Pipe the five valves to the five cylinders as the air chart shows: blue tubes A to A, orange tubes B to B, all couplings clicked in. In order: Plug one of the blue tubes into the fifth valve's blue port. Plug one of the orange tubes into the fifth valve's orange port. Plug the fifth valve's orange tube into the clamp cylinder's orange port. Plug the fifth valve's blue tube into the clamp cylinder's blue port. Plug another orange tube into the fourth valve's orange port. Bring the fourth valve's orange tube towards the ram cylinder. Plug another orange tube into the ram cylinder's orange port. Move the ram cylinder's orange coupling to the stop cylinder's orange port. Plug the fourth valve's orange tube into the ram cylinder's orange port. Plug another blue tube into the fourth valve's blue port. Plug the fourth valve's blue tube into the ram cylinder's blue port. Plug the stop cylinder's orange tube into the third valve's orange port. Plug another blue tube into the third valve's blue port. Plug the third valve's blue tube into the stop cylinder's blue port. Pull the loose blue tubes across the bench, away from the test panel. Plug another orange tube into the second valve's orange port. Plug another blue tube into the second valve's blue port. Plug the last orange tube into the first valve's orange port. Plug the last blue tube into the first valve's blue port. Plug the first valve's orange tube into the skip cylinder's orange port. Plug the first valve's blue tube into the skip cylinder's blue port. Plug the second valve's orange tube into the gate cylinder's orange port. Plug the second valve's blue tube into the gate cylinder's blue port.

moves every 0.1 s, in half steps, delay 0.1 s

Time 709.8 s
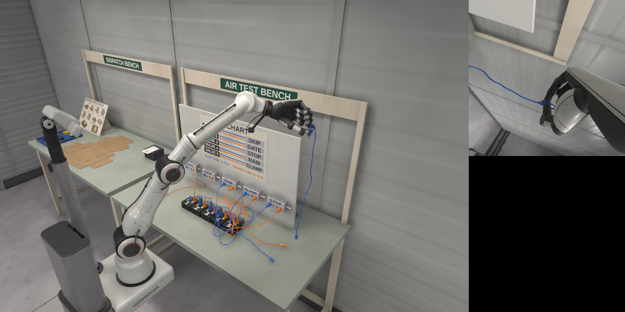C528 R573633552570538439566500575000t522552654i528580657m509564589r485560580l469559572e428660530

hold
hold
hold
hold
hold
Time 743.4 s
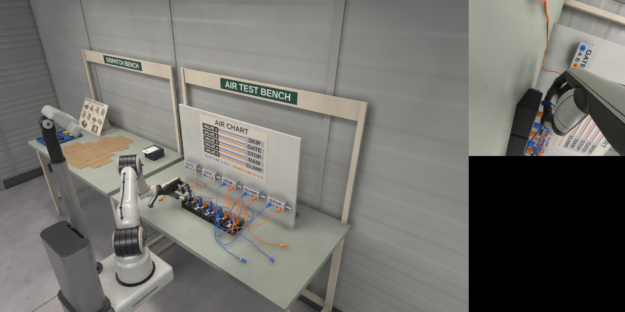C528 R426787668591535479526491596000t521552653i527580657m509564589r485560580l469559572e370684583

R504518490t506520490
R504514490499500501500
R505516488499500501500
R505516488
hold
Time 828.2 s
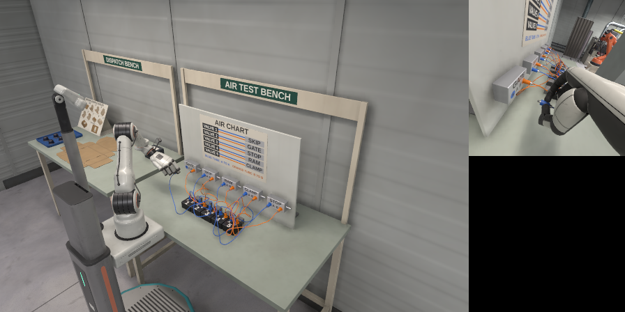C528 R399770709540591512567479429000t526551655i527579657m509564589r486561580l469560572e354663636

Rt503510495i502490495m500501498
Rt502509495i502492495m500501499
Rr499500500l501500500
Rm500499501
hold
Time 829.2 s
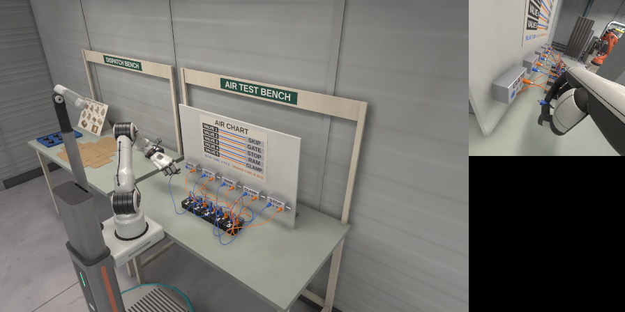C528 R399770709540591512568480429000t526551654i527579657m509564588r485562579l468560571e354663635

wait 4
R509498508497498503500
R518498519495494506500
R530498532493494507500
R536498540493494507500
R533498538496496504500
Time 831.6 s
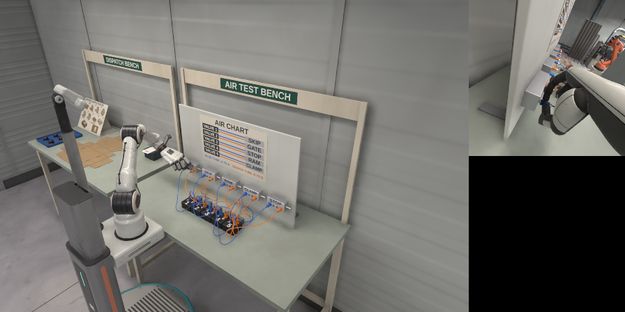C528 R411770722534594508572480434000t525552654i534579658m509564589r485561579l469560572e360670644

Rt506519489i502479486
Ri504480487
hold
hold
hold
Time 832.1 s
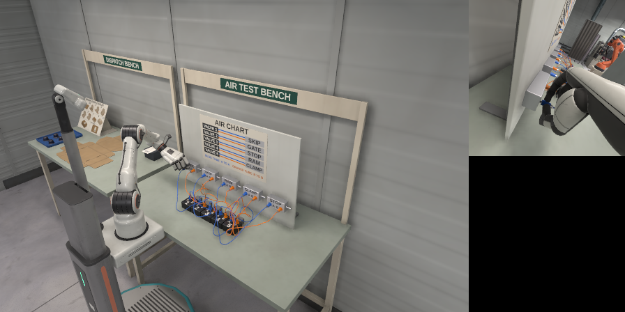C528 R411770723534594509573480434000t524552654i528579657m509564589r485561579l469560572e360670644

R503498503
R504498504
R505498507
R506500508
R506500508t507520489
R505500510
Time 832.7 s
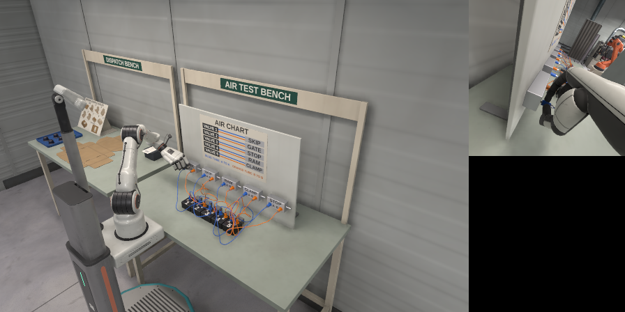C528 R411770723534594508572480434000t523552654i528579657m509564589r485561579l469560572e360671644

R506500511
R506500511
R506500511t503519490i503479487
hold
R506502511
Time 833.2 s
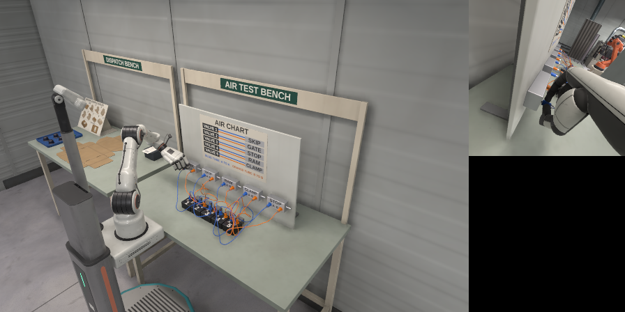C528 R411770724534594509572480434000t523552654i526580657m509564589r485561579l469560572e360671645

hold
hold
R505500507
R503500503
R501500501
R501500501
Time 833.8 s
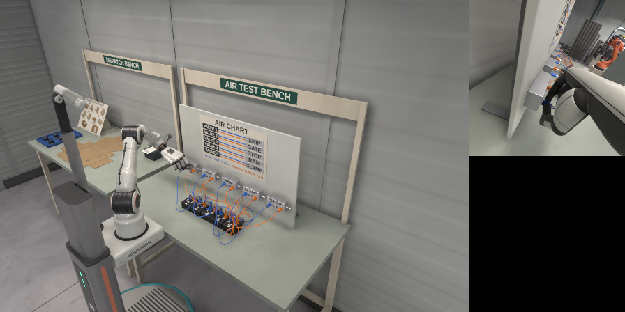C528 R411770724534594509572480434000t523552654i526580657m509564589r485561579l469560572e360671645

R501496501
R501492501
R500492503
R500492503
R500492503
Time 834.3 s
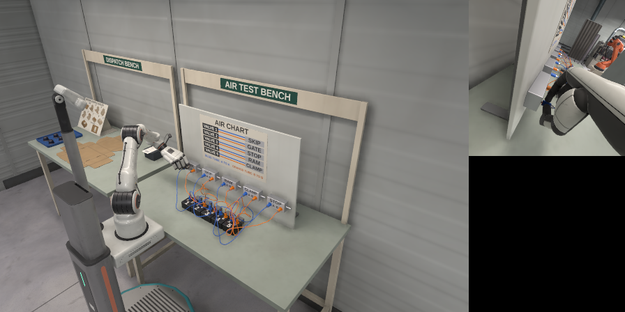C528 R411769724533594508572480434000t523552654i526580657m509564589r485561579l469560572e360671644

hold
hold
R501496501
hold
hold
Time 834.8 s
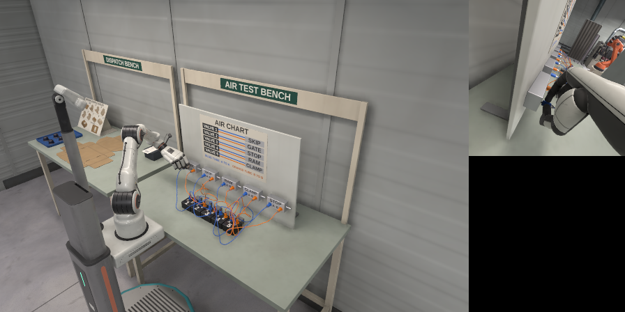C528 R411769724533594508572480434000t523552654i526580657m509564589r485561579l469560572e360671644

R502496504
R503498508
R506498511
R506498514
R508498515
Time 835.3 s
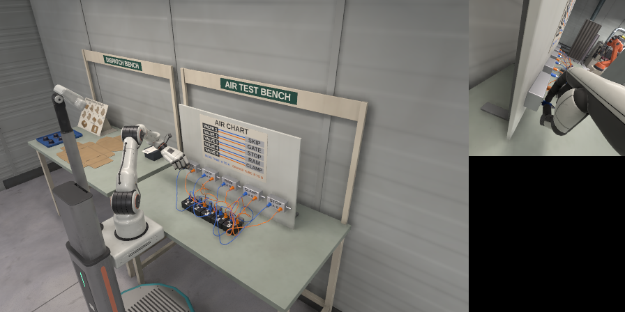C528 R411769724533594508572480434000t522552654i526580657m509564589r485561579l469560572e360671645

R509498516
R507500517
R504498514
hold
R505498515
hold
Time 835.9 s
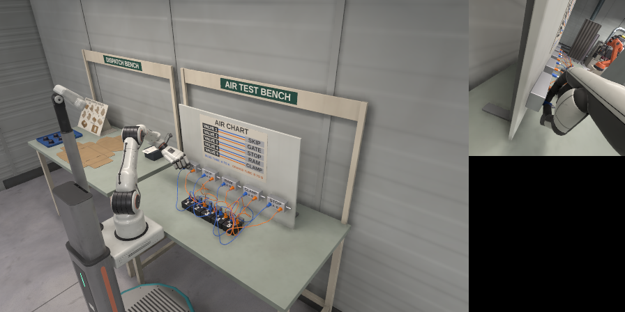C528 R412769725534594508572480433000t522553654i526580657m509564589r485561579l469560572e360672646

hold
R503498511t502510495i502488494
R502500507t500499500i500499500l500500501
R500500503i500501500l500500501
R500500500t500498500i500501500l501500500
Rt500497500i500501499l501500500
R500500497t500496500i500502499
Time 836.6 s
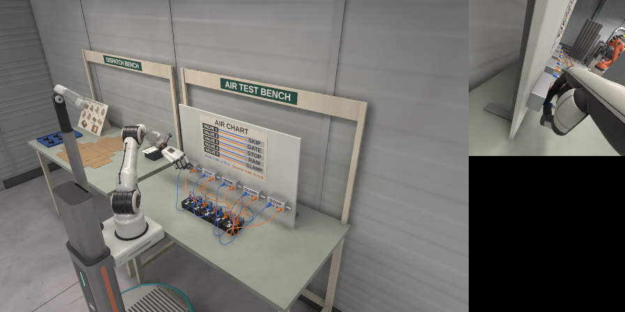C528 R412769725534594509572480434000t522552654i525583658m509564589r485561579l468560573e360672645

R500494497t501491500i499508499m500499506r500498505l501497503
R499486499t502492500i499510499m500499508l500498504
R497474500t502494501i499507500m500501510r500497510l501497508
R494464500i500502500m499500509r500499506l501499505
R488456495i500499500m499499507r500500505
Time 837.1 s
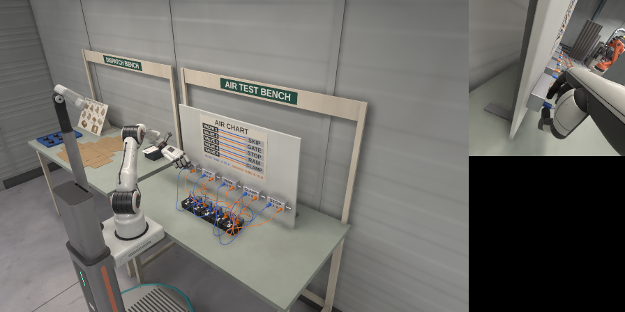C528 R412767726533594509573480434014t523542654i524593656m509563597r486559585l468557577e360671645

R482452490t501500500m500498505r500500503l501500502
R478456483m500500503r500500503l501500502
R476464476i500499500m500500502r500500503l500500502
R480474477r500500502l500500503
R486482482m500500501r500499502
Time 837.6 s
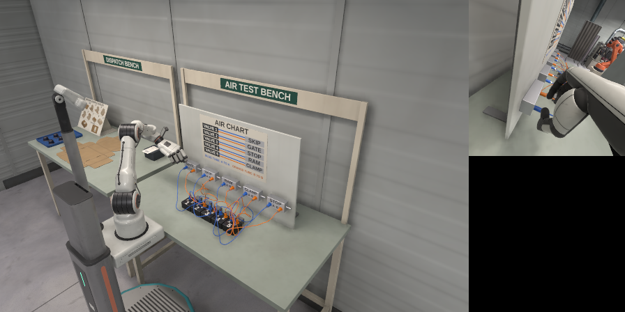C528 R407756723533594509573480434014t524542655i524592657m509562605r486558592l469556582e358666639

R494490489
Rl501499501
hold
hold
R500486494501502501500
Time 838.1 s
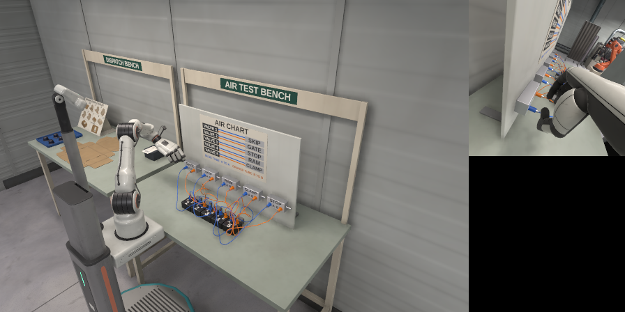C528 R405753721533594509573480434014t524542655i524592657m509562605r486557594l470555585e357664637

R502472491503504503500
R505464483507510507500
R508470475512516511500
R512476468516520515500
R513480461517522517500
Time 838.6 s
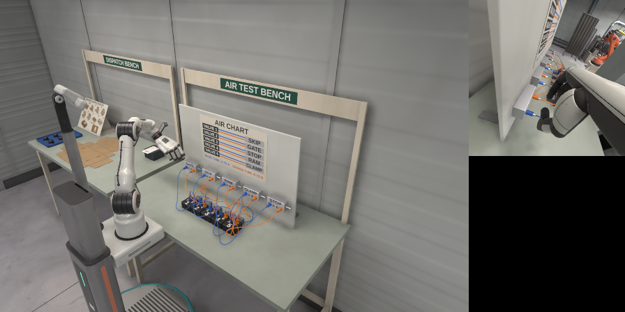C528 R405748718530595512568487428014t524542655i524592657m509562605r486557594l470555585e359661633

R514484457517524517500
R515488459517524517500
R515492459518524519500
R516494455518524519500
R518494452518524519500
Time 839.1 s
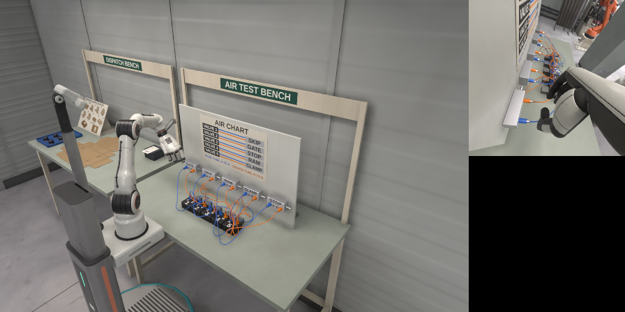C528 R408745709518596523552510415014t524542655i524592657m509562605r486557594l470555585e363654621

R517496454518524519500
R517496454518526519500
R517496451518526519500
R516496452518524519500
R517498451518524519500
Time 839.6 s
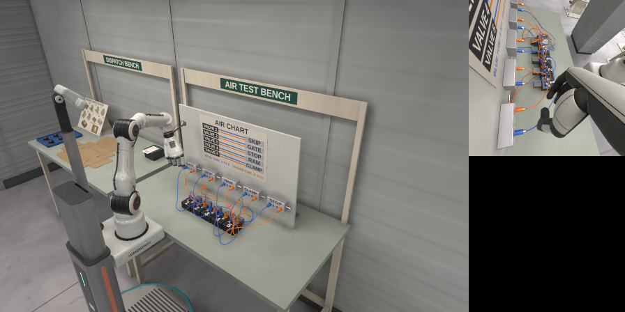C528 R413744698509592537527534410014t524542655i524592657m509562605r486557594l470555585e366648607

R518498452518524519500
R520498451518524519500
R518498449518524519500
R518498449517524517500
R520498448519524517500
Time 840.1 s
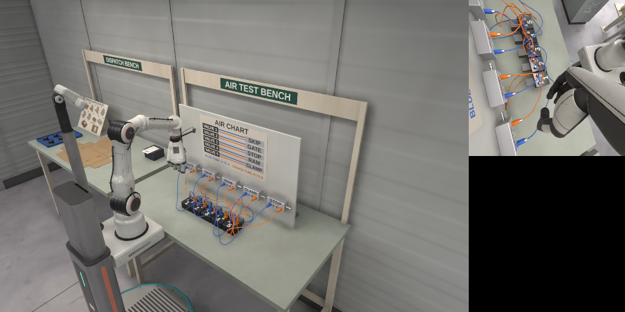C528 R417744686504585552498552415014t524542655i524592657m509562605r486557594l470555585e365644593

R520500448519524517500
R518500449518524519500
R518500449518524519500
R518500449517524517500
R518500447518526519500
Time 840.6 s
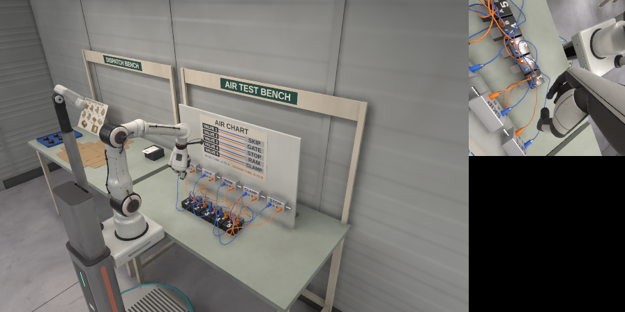C528 R422743673504575566470564429014t524542655i524592657m509562605r486557594l470555585e360643582

R520500448518526519500
R518500449518524519500
R518500449518524519500
R518500449517524517500
R520500451518526516500
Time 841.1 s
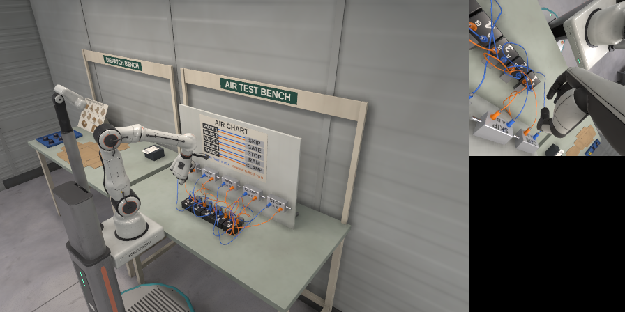C528 R427743660509563577444567452014t524542655i524592657m509562605r486557594l470555585e354643577

R518502452519526517500
R518502449518524519500
R518500452518524519500
R518500452519526517500
R517502454519526517500
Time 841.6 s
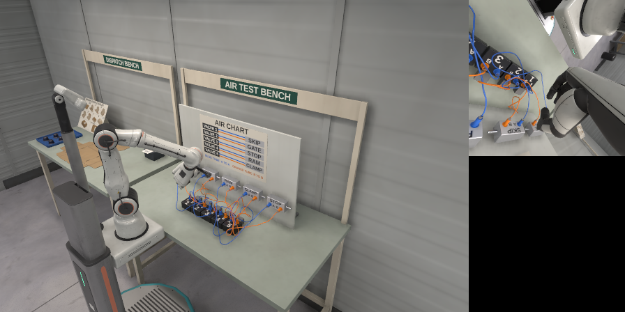C528 R433742647518550585424562480014t524542655i524592657m509562605r486557594l470555585e353643579

R517500454518524516500
R517502454518524519500
R517502454518526519500
R519502455519526517500
R517500456519526517500
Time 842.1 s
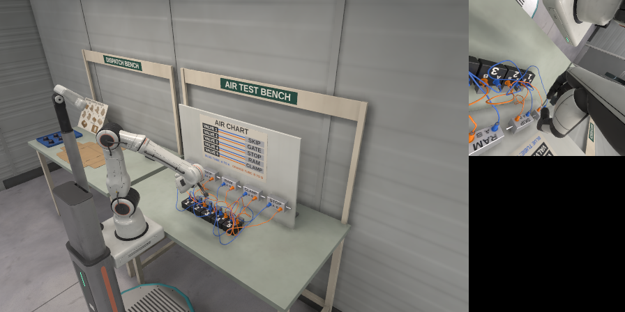C528 R439742635531539587413549510014t524542655i524592657m509562605r486557594l470555585e358643580

R516502455518524519500
R516500458519524517500
R516500458519526517500
R515502459518526519500
R515502459519526517500
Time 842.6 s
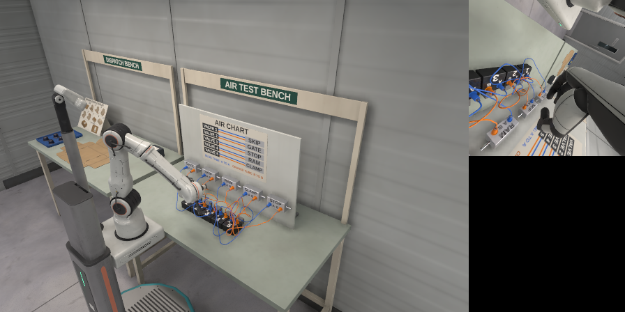C528 R444741622546529584412529538014t524542655i524592657m509562605r486557594l470555585e366644578

R516500461519526517500
R516500461519526517500
R515500462519524517500
R513500464519524517500
R512500468515522516500
